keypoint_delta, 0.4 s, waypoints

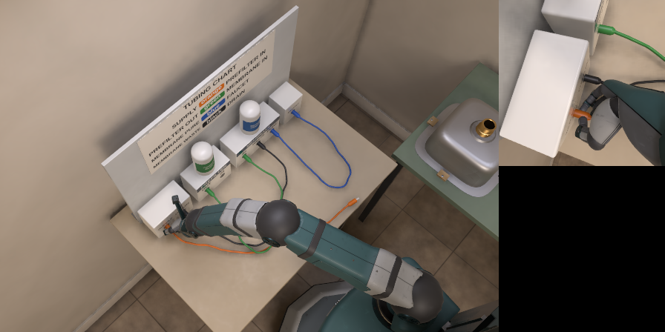R -246 1464 446, -82 57 -9, 49 78 40, 1, tips 12 36 105, 18 58 109, 7 45 63. Camera 2287, 1 91 42, 100 -1 0

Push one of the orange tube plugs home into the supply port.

R503498500494490492509513503t501486500i498514499m500499505
